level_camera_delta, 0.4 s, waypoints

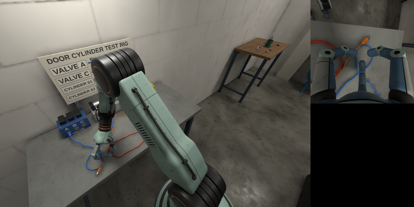R -278 646 293, -17 82 -55, -95 -29 -13, 27, tips 0 -22 133, 19 11 133, -19 11 132. Base. Camera 704, 0 68 73, 100 0 0

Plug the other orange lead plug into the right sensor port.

R487513457500495500501t500500500i500500500m500500500 B500500500
